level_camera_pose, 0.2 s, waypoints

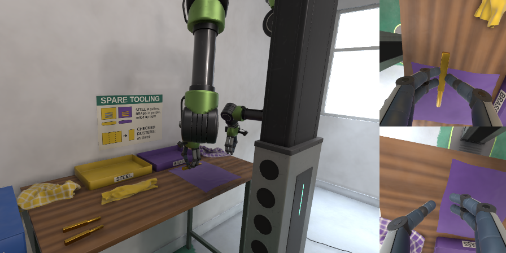R 247 382 1200, -1 100 0, -55 -1 -84, 25, tips 0 -21 145, 12 20 146, -12 20 147. L 16 397 1007, 0 100 0, -69 0 72, 7, tips 0 12 145, 12 -12 146, -12 -13 146. Base. Camera 1344, 1 21 98, 100 -4 0
R562596550499600500445499416025t500500500i500500500m500500500 L504599502500600500431500572007t500500500i500500500m500500500 B500500500

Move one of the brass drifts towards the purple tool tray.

R562596550499600500445500416025 L504599502500600500431500572000t500479490i500523488m500519491 B501468500
